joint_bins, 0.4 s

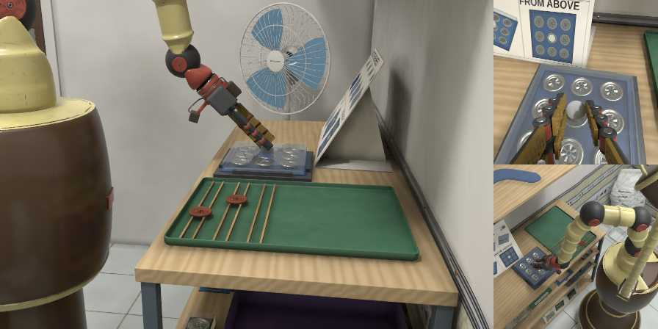R joints -37 11 55 102 46 -35 -13, 538 232 67, 70 0 -71, 0 -100 0, 29. Torso joints 257. Camera 394 -989 388, 8 95 -30, 100 -8 0

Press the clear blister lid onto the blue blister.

128 122 123 135 133 131 122 32 128
